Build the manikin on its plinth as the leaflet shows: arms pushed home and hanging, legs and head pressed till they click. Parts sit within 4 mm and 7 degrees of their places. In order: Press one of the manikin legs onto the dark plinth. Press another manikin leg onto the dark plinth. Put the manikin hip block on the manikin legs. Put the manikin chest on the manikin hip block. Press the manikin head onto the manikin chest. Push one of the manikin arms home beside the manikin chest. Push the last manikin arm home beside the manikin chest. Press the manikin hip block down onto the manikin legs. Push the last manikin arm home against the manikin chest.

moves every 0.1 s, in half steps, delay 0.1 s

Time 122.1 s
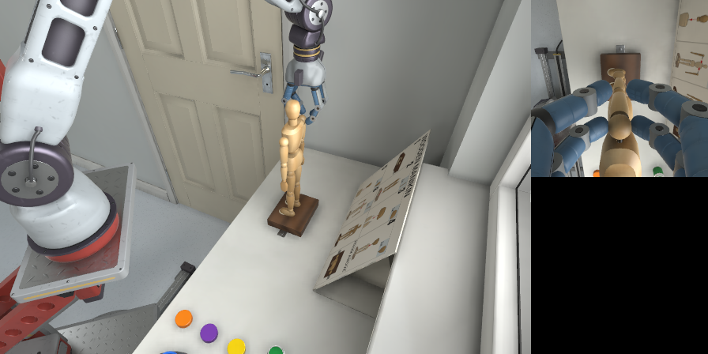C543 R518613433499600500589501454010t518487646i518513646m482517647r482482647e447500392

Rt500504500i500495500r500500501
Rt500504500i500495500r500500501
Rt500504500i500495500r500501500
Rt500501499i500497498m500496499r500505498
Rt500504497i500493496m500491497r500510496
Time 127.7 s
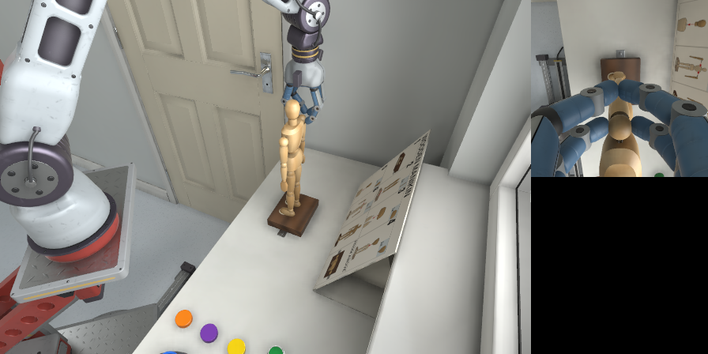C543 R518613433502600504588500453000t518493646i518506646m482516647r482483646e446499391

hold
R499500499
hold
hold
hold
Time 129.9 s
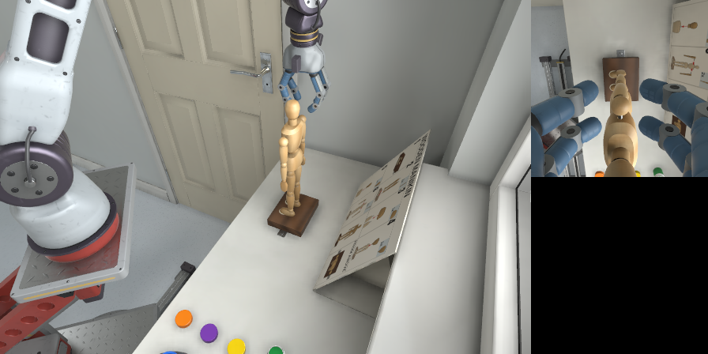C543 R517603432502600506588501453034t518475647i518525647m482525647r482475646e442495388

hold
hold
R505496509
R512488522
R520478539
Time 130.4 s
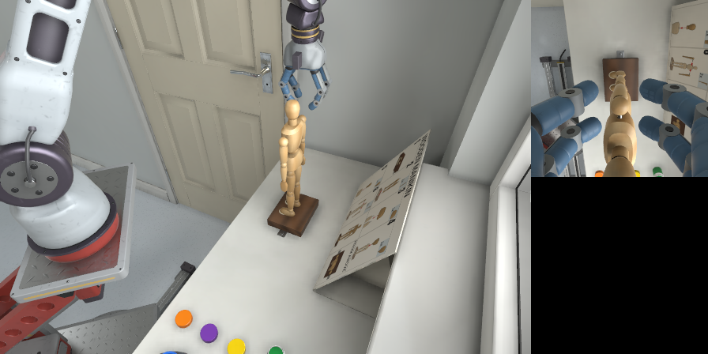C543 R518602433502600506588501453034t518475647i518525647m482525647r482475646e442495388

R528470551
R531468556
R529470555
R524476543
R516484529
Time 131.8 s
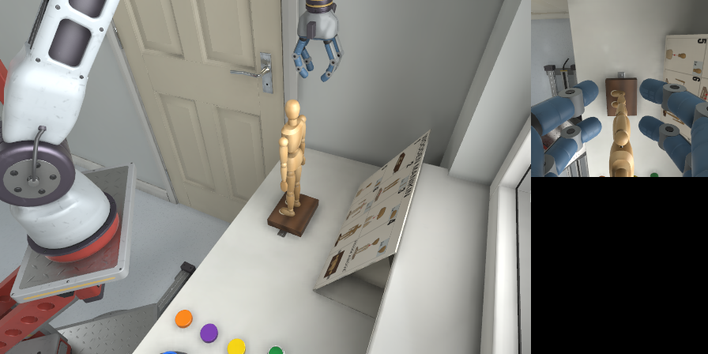C543 R527592450502600506588500453034t518475647i518525647m482525647r482475646e448502397

done
